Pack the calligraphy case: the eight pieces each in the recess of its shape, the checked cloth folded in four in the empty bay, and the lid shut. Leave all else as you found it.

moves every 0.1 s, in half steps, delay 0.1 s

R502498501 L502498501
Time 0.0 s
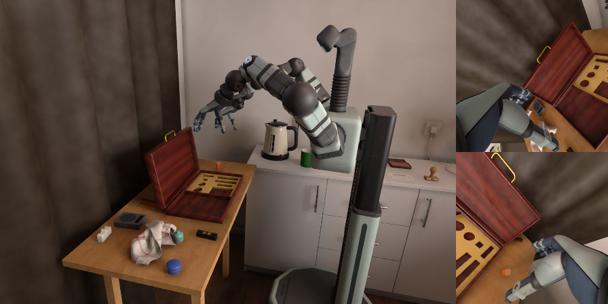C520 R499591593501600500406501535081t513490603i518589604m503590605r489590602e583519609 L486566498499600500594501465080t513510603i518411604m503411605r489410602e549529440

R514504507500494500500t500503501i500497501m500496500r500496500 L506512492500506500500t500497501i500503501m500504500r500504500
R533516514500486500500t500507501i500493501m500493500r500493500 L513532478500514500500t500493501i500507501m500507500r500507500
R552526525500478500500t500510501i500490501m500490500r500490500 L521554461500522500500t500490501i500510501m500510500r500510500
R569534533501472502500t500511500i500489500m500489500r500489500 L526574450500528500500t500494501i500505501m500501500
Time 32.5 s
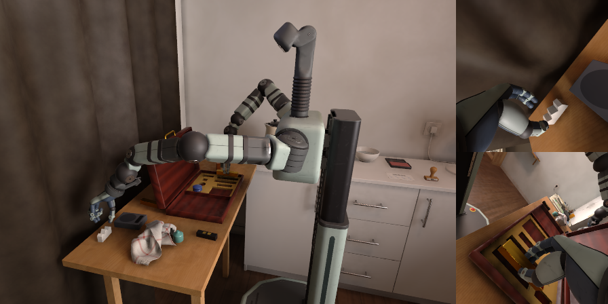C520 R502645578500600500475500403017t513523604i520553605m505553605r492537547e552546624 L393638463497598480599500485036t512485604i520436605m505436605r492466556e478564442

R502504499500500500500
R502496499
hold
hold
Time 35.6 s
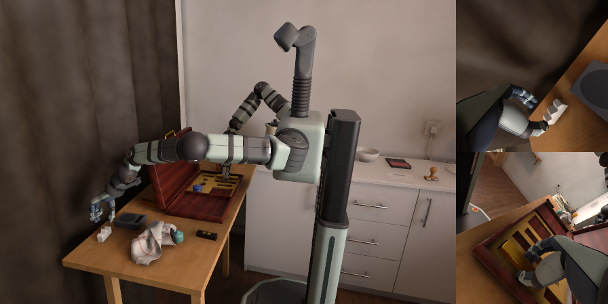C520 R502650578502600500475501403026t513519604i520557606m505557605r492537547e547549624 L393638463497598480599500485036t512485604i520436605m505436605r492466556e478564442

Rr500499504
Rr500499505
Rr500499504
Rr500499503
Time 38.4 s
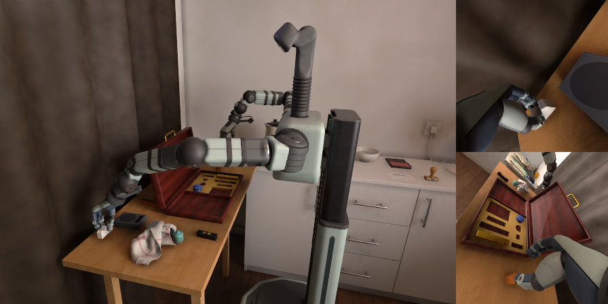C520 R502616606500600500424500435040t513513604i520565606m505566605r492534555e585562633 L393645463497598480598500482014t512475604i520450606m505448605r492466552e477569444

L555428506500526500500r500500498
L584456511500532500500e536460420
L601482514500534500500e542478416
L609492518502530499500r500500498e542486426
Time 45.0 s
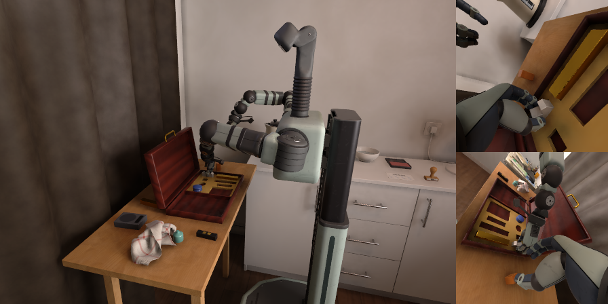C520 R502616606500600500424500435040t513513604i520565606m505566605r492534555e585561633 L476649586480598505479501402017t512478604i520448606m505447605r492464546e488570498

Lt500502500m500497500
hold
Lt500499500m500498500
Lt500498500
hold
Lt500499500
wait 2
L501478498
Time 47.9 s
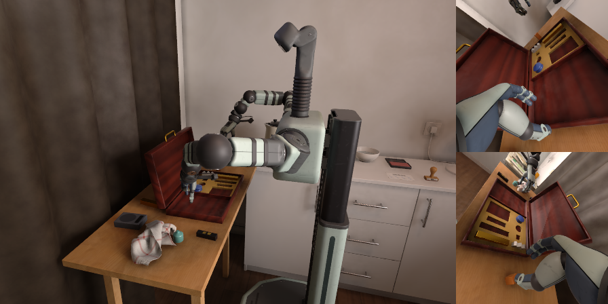C520 R502616606500600500424500435040t513513604i520565606m505566605r492534555e585561633 L464634494494600500529502404050t513492605i520430606m505430605r492466555e495558410

L485500390501484496500
L486502394499484496500
L488504402498484494500
L491514428499486496500
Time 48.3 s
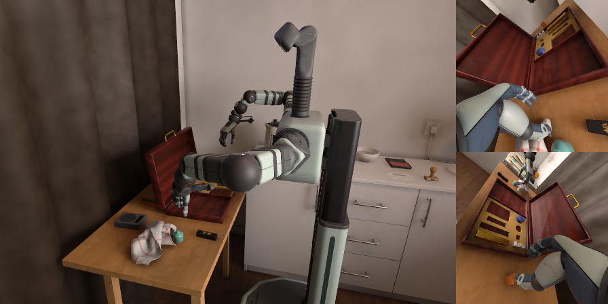C520 R502616606500600500424500435040t513513604i520565606m505566605r492534555e585561633 L461634470497600500540501408050t513492605i520430606m505430605r492466555e511564395

L494520456499492498500
L499514480
hold
hold
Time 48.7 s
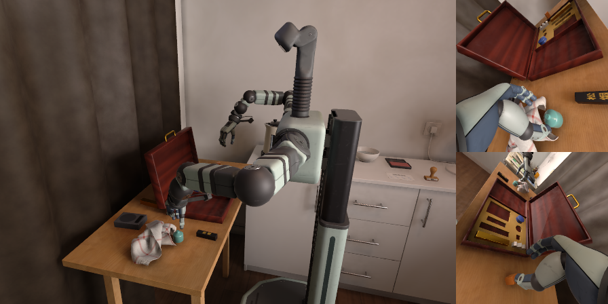C520 R502616606500600500424500435040t513513604i520565606m505566605r492534555e585561633 L459637459500600500546500411050t513492605i520430606m505430605r492466555e517569392

hold
L502498499500498500500
L500502500
L499518498
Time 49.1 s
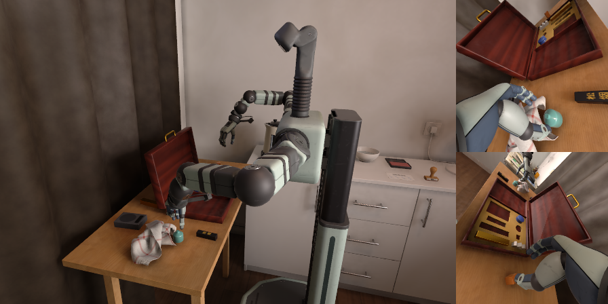C520 R502616606500600500424500435040t513513604i520565606m505566605r492534555e585561633 L459637459500600500547500412050t513492605i520430606m505430605r492466555e517569392

L499534498
L499542498
L501542498
L501538498
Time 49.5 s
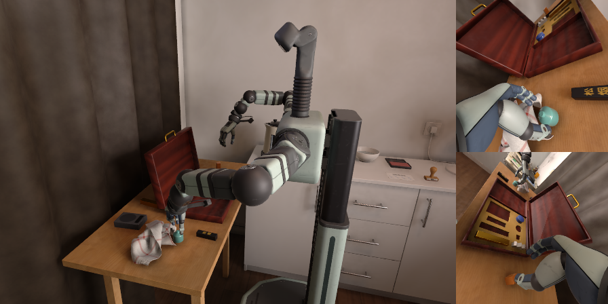C520 R502616606500600500424500435040t513513604i520565606m505566605r492534555e585561633 L459644459500600500547500412050t513492605i520430606m505430605r492466555e515569392

L502530499
L502516499
L502504499
hold
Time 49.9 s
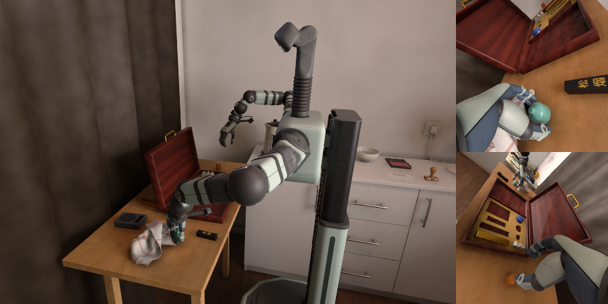C520 R502616606500600500424500435040t513513604i520565606m505566605r492534555e585561633 L458650459500600500547500412050t513492605i520430606m505430605r492466555e513570393

Lt500498500i500501500m500502500
Lt500495500i500504500m500505500
hold
Lt500495500i500504500m500505500
Lt500496500i500505500m500505500
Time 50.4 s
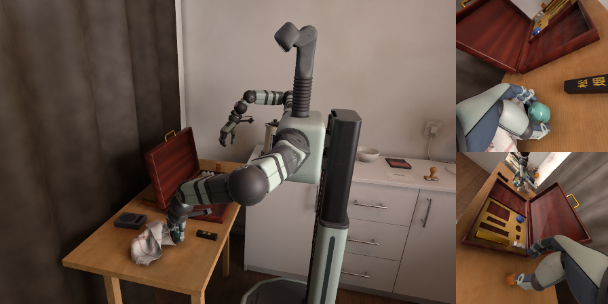C520 R502616606500600500424500435040t513513604i520565606m505566605r492534555e585561633 L459651459500600500547500412043t513489605i520432606m505433606r492466555e513570393

Lt500496500i500506500m500505500
Lt500496500i500506500m500506500
Lt500496500i500507500m500506500
Lt500496500i500507500m500503500
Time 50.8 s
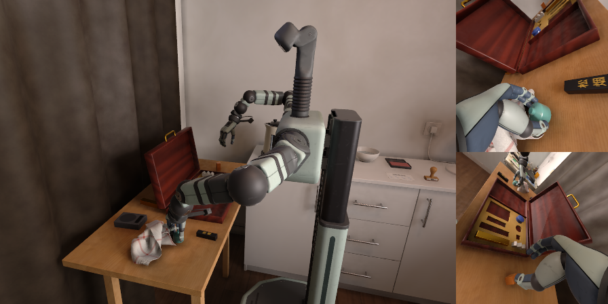C520 R502616606500600500424500435040t513513604i520565606m505566605r492534555e585561633 L459651459500600500547500412033t513484605i520439606m505439606r492466555e513570393

Lt500501500i500507500m500500499
Lt500496499i499503499m500503499
L502500499t501491498i499503498m500505498r500500499
Lt501486497i499504498m500506498r500500497
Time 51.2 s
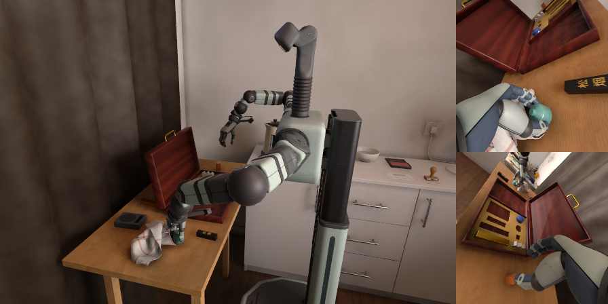C520 R502616606500600500424500435040t513513604i520565606m505566605r492534555e585561633 L459650459500600500547500412031t513486605i520443606m505441605r492466555e513570393

Lt501490498i500503499m500504499
Li499504499
Lr500500498
Li499505499r500500498
Lt500490499r500500498
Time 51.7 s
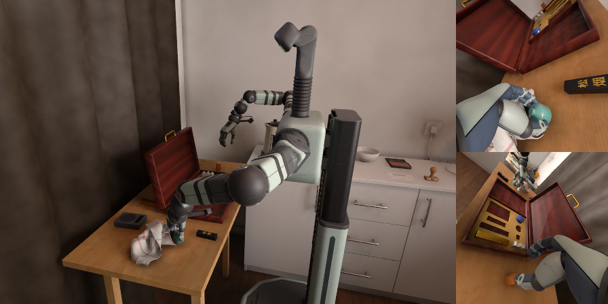C520 R502616606500600500424500435040t513513604i520565606m505566605r492534555e585561633 L459651459500600500547500412029t513484604i520442605m505441605r492466552e513570393

Lr500500498
Lm500505499r500500498
Lr500500498
Lt500489498m500505498r500499498
L502500501
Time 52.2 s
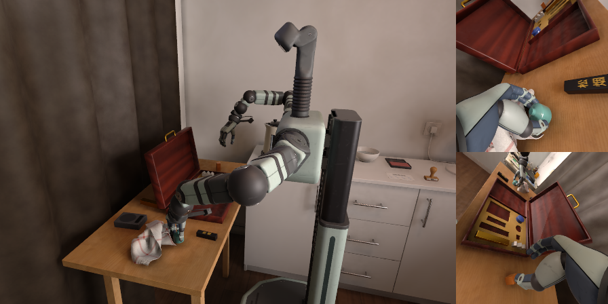C520 R502616606500600500424500435040t513513604i520565606m505566605r492534555e585561633 L459651459500600500547500412029t513484605i520442605m505442605r492466549e513570393

hold
Lr499499499
Lt501488498m500506499
Li499506499
R499504502500504500500 L502486499r500499500
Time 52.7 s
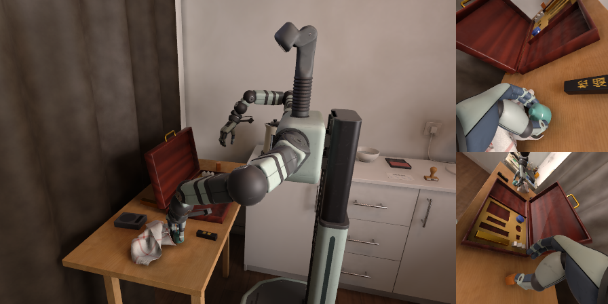C520 R502616606500600500424500435040t513513604i520565606m505566605r492534555e585561633 L459651459500600500547500412029t512484605i520442605m505441605r491464547e513570394

R491514506500512500500e494506502 L502466499m500506498
R483524513500522500500e493514504 L502442508
R476532519501530502500e490512503 L504422522
R474536519501536502500e488506501 L507428548
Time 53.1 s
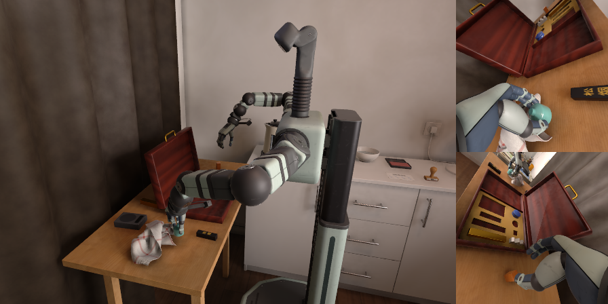C520 R499620608501600500417501444040t513513604i520565606m505566605r492534555e584563633 L459642460500600500547500412029t513484605i520442606m505442605r491464547e515569393

R476534519500536500500e486500502 L509454578500498500500e455464533
R478534516500534500500 L511478601e436462548
R477532515501532502500 L513492608e428460563
R483532513501524502500 L515498608500498500500e427462574
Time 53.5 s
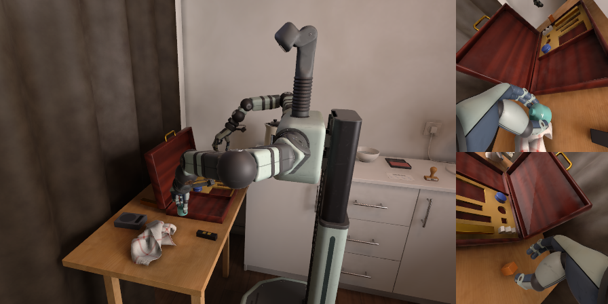C520 R493628612501600500405501468040t513513604i520565606m505566605r492534555e581563634 L460633478500600500548500412029t513484605i520442606m505442605r491464547e507562399

R488536509500512500500 L514498606e429470581
R493530506500504500500 L514498606
L514498606
L514498606500498500500
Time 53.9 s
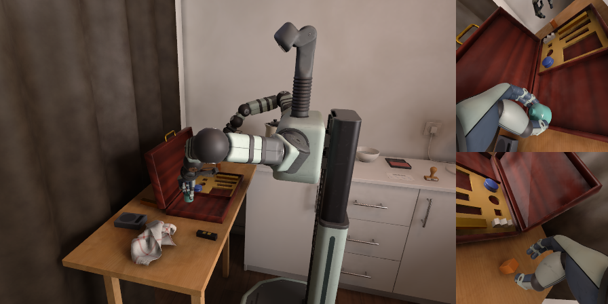C520 R490635614501600500403501477040t513513604i520565606m505566605r492534555e578562634 L463633502500600500549500413029t513484605i520442606m505442605r491464547e491555416

L514498604
R502498499 L512500605e464496605
L512500606502498499500e472502605
R501498498 L512498605e481502607
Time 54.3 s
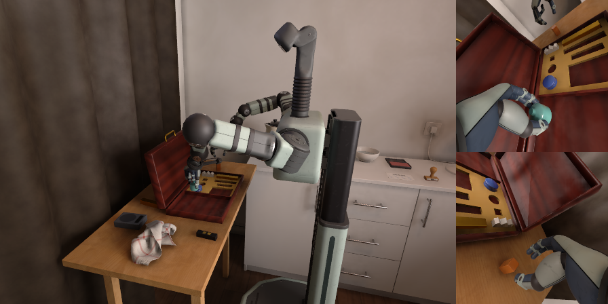C520 R490635614500600500403500476040t513513604i520565606m505566605r492534555e578562634 L466633526500600499549500413029t513484605i520442606m505442605r491464547e482551440

L514498604e489504606
L513500602
L513504602500498500500
L510516591
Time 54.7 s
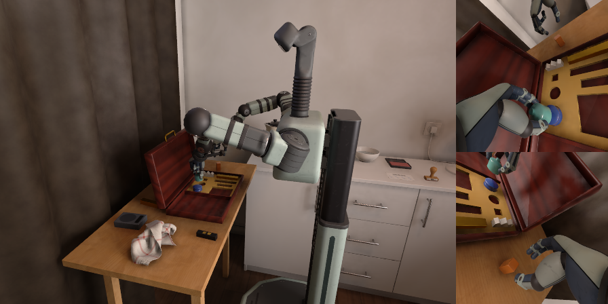C520 R490635614500600500403500476040t513513604i520565606m505566605r492534555e578562634 L468633549500600500550500414029t513484605i520442606m505442605r491464547e479552463

L510536568
L507548540
L502548516
L501534502
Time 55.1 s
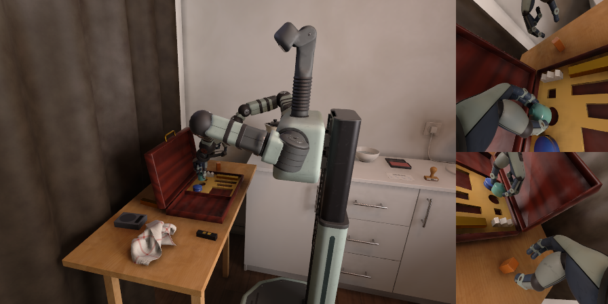C520 R490635614500600500403500476040t513513604i520565606m505566605r492534555e578562634 L470642563500600499551499414029t513484605i520442606m505442605r491464547e481557480

L501514498
hold
hold
hold
hold
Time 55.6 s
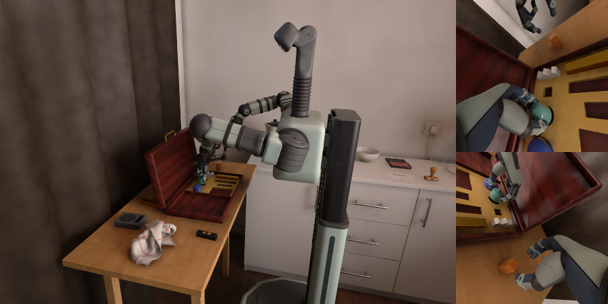C520 R491635614500600500403500476040t513513604i520565606m505566605r492534555e578562634 L470645563500600500551500414029t513484605i520442606m505442605r491464547e481560481

L501498496
L500498494
hold
hold
hold
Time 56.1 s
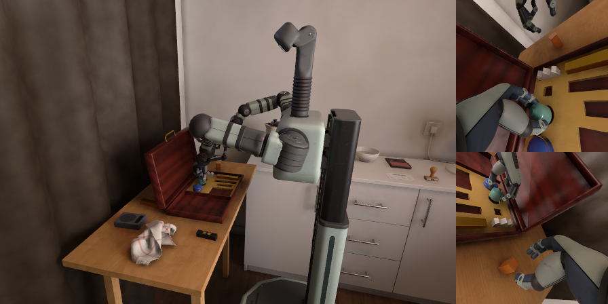C520 R490635614500600500403500476040t513513604i520565606m505566605r492534555e578562634 L470645562500600500551500414029t513484605i520442606m505442605r491464547e481560481

L502500499501500502500
L501502502502498506500
L502504501e500512508
L504506501499500502500e500514506
L502508499e499514504
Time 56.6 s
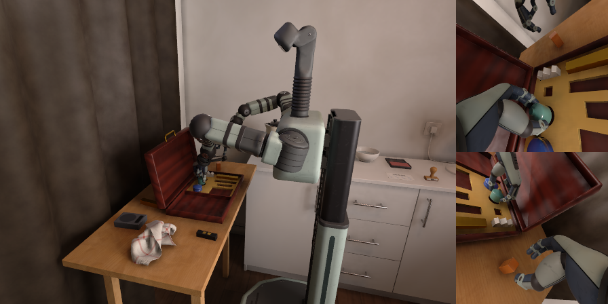C520 R490635614500600500403500476040t513513604i520565606m505566605r492534555e578562634 L470646563498600500551501414029t513484605i520442606m505442605r491464547e481561482

L501510498e499512504
L501510498e501506504
L501508498
L501506498
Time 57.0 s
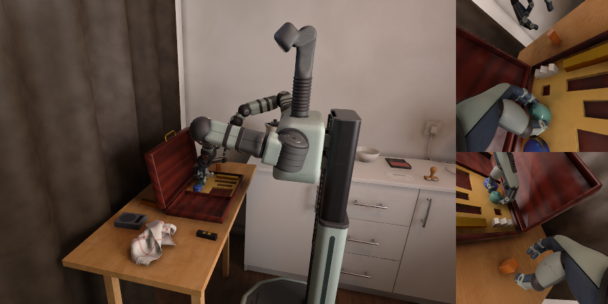C520 R490635614500600500403500476040t513513604i520565606m505566605r492534555e578562634 L470648563497600499551501414029t513484605i520442606m505442605r491464547e481563482

hold
L501498498
hold
hold
hold
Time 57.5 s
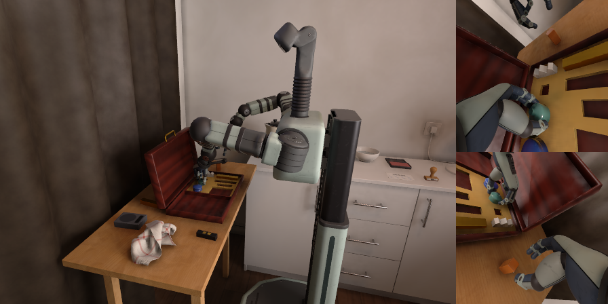C520 R490635614500600500403500476040t513513604i520565606m505566605r492534555e578562634 L469649563497600499551501414029t513484605i520442606m505442605r491464547e481563483

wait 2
Lt500489498i500504499
Lt500495499i500502499m500503499
Lt500501500i500499500m500499500
hold
Lt500501500m500499500
Li500499500m500499500
Lt500502500i500498500m500498500
Lt500504500i500494500m500495500r500501501
Lt500503500i500494500r500501504
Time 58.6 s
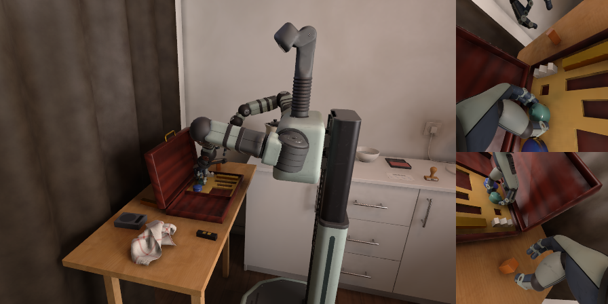C520 R490635614500600500403500476040t513513604i520565606m505566605r492534555e578562634 L469649563497600499551501414033t512486605i520440606m505440605r491464547e481563482

Lt500501500r500502506
Lt500498500r500502506
Lr500501504
Lr500500503
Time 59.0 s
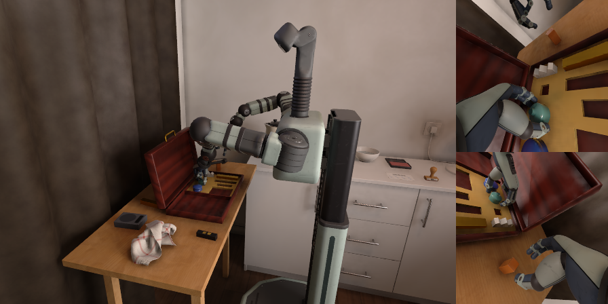C520 R490635614500600500403500476040t513513604i520565606m505566605r492534555e578562634 L469649563497600499551501414041t512488605i520435606m505435605r491466552e481563482

hold
hold
R500516494500504500500 L501476498
R499534490500508500500 L500454494
R499542490500506500500 L496440478502508499500
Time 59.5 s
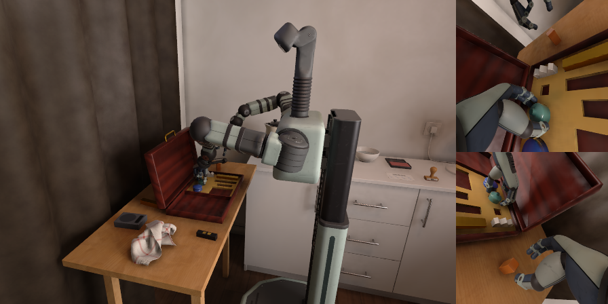C520 R490636614500600500403500478040t513513604i520565606m505566605r492534555e577562634 L470647563497600499551501414039t513487605i520434606m505435605r491466555e481562482

R500540492501504502500 L491438459500516500500i500501500
R500536494 L483456428500524500500
R501530498t500502500i500497499m500498500 L476478403500528500500e486490396
R501516498t500505500i500494499m500495500 L473492391501528498500
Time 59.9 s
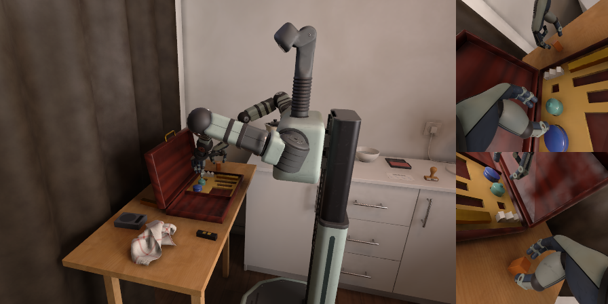C520 R490645612500600500402500481040t513513604i520565606m505566605r492534555e573563634 L467636555497600500542501409039t513487605i520435606m505435605r491466555e480553470

L474498389501526498500
Rt500505500i500496500m500495500 L482500389500526500500
Rt500504500i500496500m500495500 L492498388500526500500
R502498499m500495500 L503498389499524498500
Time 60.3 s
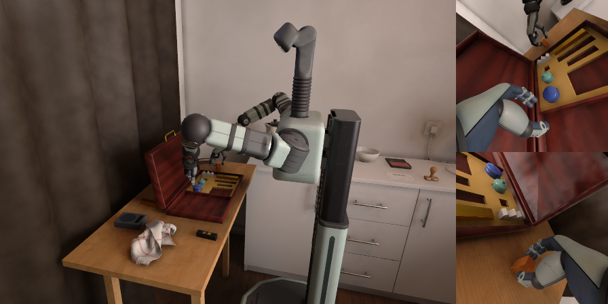C520 R490648612500600500402500481030t513518604i520560605m505561605r492534555e573564634 L462635531498600501523501403039t513487605i520435606m505435605r491466555e480553446

Rt500503500i500496500m500495500 L513500389499524498500e531506407
Rt500504500i500496500m500495500 L524500390500526500500e538508409
Rm500495500 L535498391500526500500e545504413
Rt500504500i500496500m500495500 L542498395498524501500e550506418
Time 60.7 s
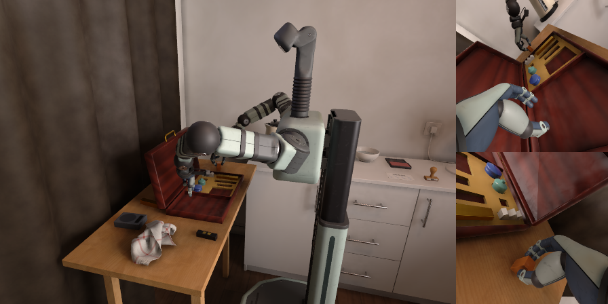C520 R490648612500600500402500481022t513521604i520555605m505555605r492534555e573564634 L464635507499600501504501400039t513487605i520435606m505435605r491466555e487553425

Rt499499500i500496500m500500499 L547498398498524499500e555510421
Rt500502500i500501500m500498499 L549498398499524498500e561510427
Rt500507498i500499499m500497498 L549498400499524498500e565512433
Rt501512497i499498499m500495498r500500498 L548502402498526501500e562524440
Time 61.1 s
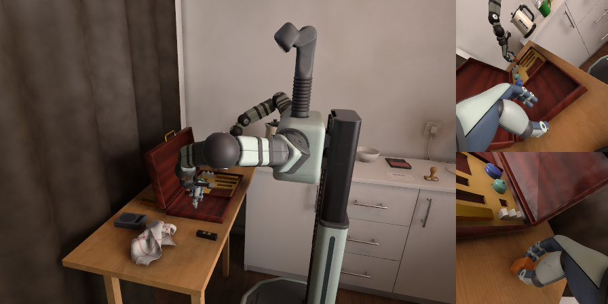C520 R490648612500600500402500481020t513520605i520553605m505554605r492534555e572563634 L474635484499600501486501401039t513487605i520435606m505435605r491466555e500555406

Rt501513497i499495499m500494498 L544506409498526501500e555526452
Rr500500498 L534514433498520499500e535522470
Rt500511497m499493498r500500498 L522520459498512499500e515516488
Rr500500498 L509516479
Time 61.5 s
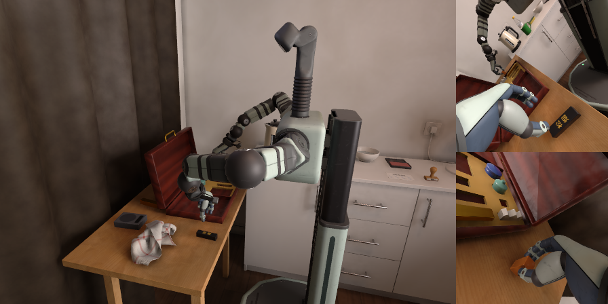C520 R490648612500600500402500481018t513523604i520554605m506554605r492534553e572563634 L483636466499600501468501405039t513487605i520435606m505435605r491466555e512561395

Rr500500498
hold
Rr500500498 L502498499500500500500
hold
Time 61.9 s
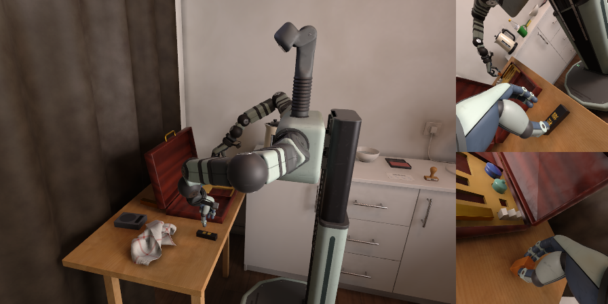C520 R490648612500600500402500481018t513523604i520554605m505553606r492534551e572563634 L484639463500600500466500406039t513487605i520435606m505435605r491466555e513562394

hold
R502478499500502500500r500501498
R501454498500506500500
R499432490500512500500
R494422477500518500500
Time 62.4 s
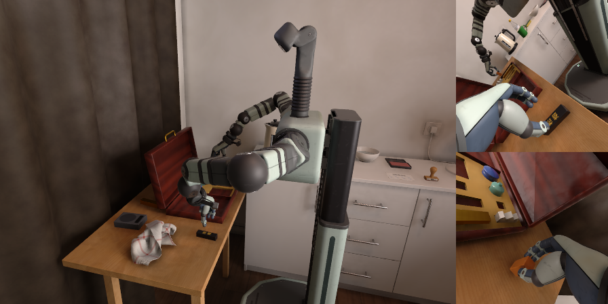C520 R490643612500600500401500483018t513523604i520554605m505553606r492535548e574562634 L484638464500600501466501406039t513487605i520435606m505435605r491466555e513562394

R482438449502524499500i499495498r500501499
R468462422502528499500
R462484407500526500500e393432458
R461496403498524501500e383444445
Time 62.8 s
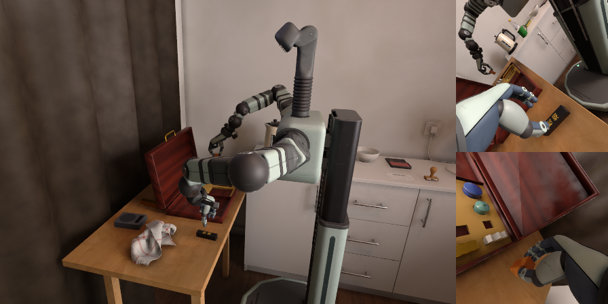C520 R486631602500600501400500500018t513523604i519554605m505553606r492536547e566551630 L484638464500600500466500406039t513487605i520435606m505435605r491466555e513562395

R464504404498526501500e377452430
R467510409498526501500
R474528426499518502500
R482544449501510502500
